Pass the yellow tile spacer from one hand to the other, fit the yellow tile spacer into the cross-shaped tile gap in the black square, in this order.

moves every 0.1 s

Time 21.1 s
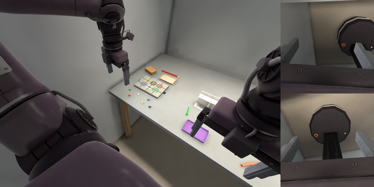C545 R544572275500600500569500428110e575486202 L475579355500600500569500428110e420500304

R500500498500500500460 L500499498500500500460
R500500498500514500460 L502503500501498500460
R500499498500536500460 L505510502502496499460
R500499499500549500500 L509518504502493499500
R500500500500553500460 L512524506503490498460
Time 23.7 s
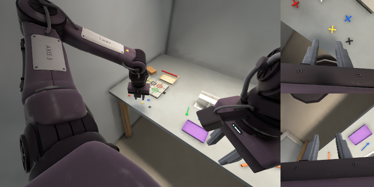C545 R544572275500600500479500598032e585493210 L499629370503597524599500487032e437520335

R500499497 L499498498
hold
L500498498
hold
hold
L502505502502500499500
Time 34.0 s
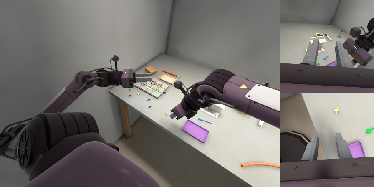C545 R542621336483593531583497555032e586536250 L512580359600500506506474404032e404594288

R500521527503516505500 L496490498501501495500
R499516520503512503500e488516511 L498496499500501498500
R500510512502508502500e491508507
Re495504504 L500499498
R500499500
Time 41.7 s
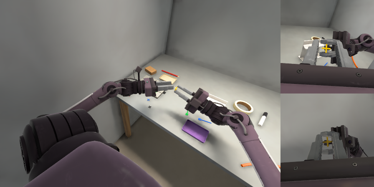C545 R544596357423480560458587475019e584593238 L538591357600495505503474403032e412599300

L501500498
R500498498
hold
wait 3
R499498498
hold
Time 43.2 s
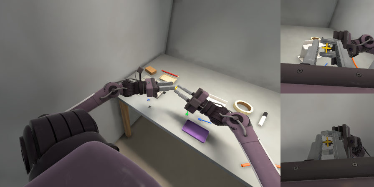C545 R543596357423479561457587475019e584595237 L540591356600495504503474403032e414600301

L508503498
L505501498
L502500498
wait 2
L500499499500500500496
hold
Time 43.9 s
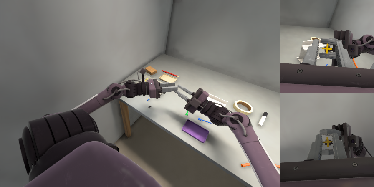C545 R543596357423479561457587475019e584595237 L543593356600495505503474404032e415601302

hold
hold
L500499498500500500496
hold
L500499498500500500496
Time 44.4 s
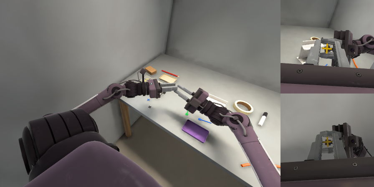C545 R543596357423479561457587475019e584595237 L543593356600495505503474404020e415601302

hold
L500499499501500500496
hold
L500499499500500500496
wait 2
R500499498500500500513
hold
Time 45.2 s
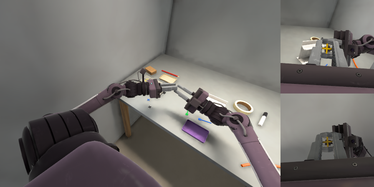C545 R543596357424479561457587475019e584595237 L543593356600495504503474404019e415601302

hold
hold
hold
hold
R503500498 L499498498500499501500
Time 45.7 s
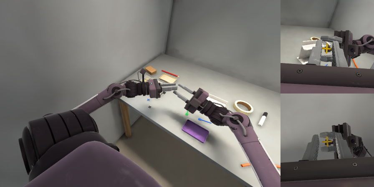C545 R544596357424479561457587475032e584595237 L543593356600495505503474404019e415601302

R509503497 L498498499500498503500
R517507496 L496499501499497505500
R526512496 L495500504498496508500
R529513496 L494503510497494511500
R526511496 L492506517497493513500e494484513
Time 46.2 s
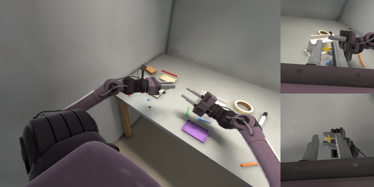C545 R556602356424479561457587475032e586590239 L540594360599510513515472405019e413598303

R517507496 L490510523496492514500
R507502497 L489513529496492515500
L489515534497492515500
L490518538497492515500
L490521540496492515500
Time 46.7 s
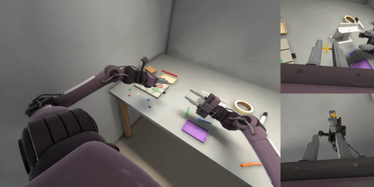C545 R559603356424480561457587475032e586588241 L535603379589538526537473411019e413587315

L490523540496492514500
L491523539497492514500
L491523538497492513500
L490523538497492513500e526500521
L490525538497493514500e534515518
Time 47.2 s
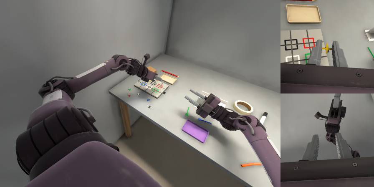C545 R559603356424480561457587475032e586588240 L529617402571561534556479420019e421578328

L493526536497493514500
L495526534497492515500
L495524530497492515500
L496523524496492515500
L497521518497492514500
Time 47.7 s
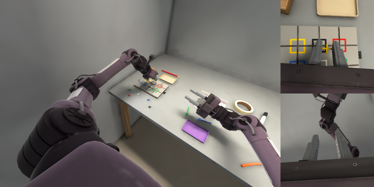C545 R559603356424480561457587475032e586588240 L526632420546581537572492431019e442582337

L499516512498493512500
L499512506498495509500
L500507501498496507500
L500503499499497504500
L500501498500499502500
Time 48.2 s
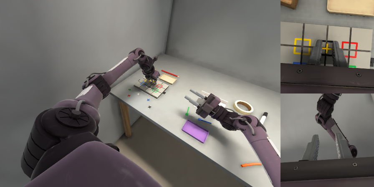C545 R559603356424479561457587475032e586588240 L525637423531587538577500437019e454582340

hold
hold
L499501499
L499505499
L499506498
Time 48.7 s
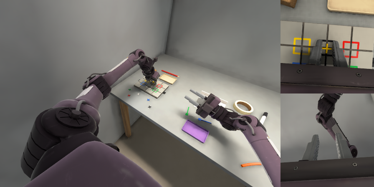C545 R559603356424480561457587475032e586588240 L525639423531587538577500436019e454582340

L499505498
L499504498
L500503499500500499500
L501501500
L501500500
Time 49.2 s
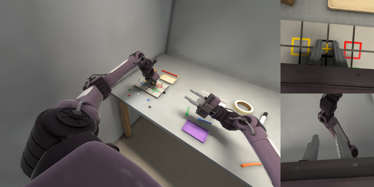C545 R559603356424480561457587475032e586588240 L526642423531587537577499436019e454583340

L500500500
L499500499
L499501498
L499501497
L500500497
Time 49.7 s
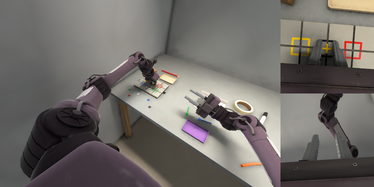C545 R559603356424480561457587475032e586588240 L525642423532587538577500437019e454583340

hold
L500500498
L500500498500500500500
hold
hold
hold
L500499498500500500513
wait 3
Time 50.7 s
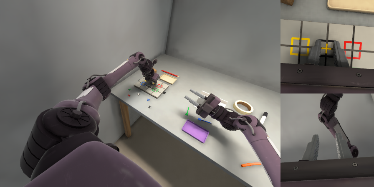C545 R559603356424479561457587475032e586588240 L526642423531587538577500437030e454583340

L499499499
hold
L499498499
L499493498
L498487496499500501500
L496478489498500502500
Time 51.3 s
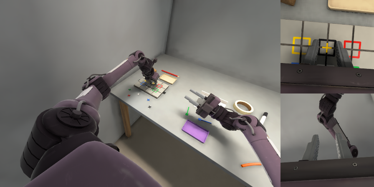C545 R559603356424480561457587475032e586588240 L525641423531587538577500437032e454582340

L494472481498500502500
L490472477498500502500
L489475476497500502500
L491479479497500502500e492490502
L493483483e493488503
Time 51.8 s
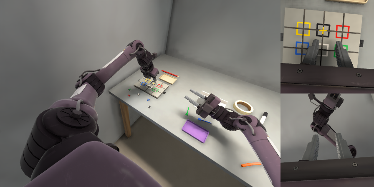C545 R559603356424480561457587475032e586588240 L521626412527590534578500437032e447578341

L496490490499500501500e498493502
Le503497502
hold
hold
hold
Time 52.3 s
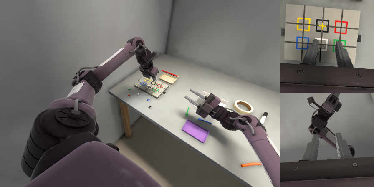C545 R559603356424480561457587475032e586588240 L519624410527591533578500437032e446576341

hold
hold
hold
hold
hold
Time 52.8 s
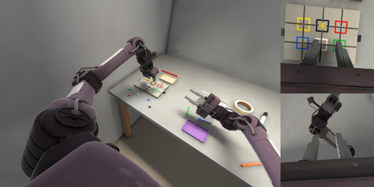C545 R559603356424480561457587475032e586588240 L519624410527591533578500437032e446576341

hold
hold
hold
hold
hold
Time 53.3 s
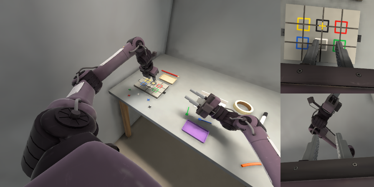C545 R559603356424480561457587475032e586588240 L519624410527591533578500437032e446576341

done
